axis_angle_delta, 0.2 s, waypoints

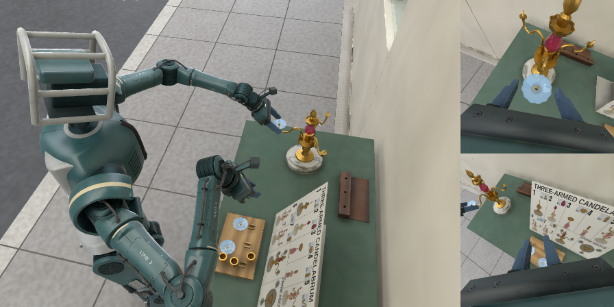R 441 -219 373, 59 9 -80, 14 -99 -2, 25. L 690 171 197, 63 -25 -74, -36 -93 1, 73. Base. Camera 205 -796 1254, 18 63 -76, 95 -30 -2

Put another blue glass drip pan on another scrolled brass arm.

right position: 0.0 0.0 0.0; rotation: 0.50 -0.05 -0.87 0.6
left position: -2.1 -0.3 2.1; rotation: 0.55 0.76 0.34 0.5; gripper: 7.5
base: 0.0 0.0 0.0
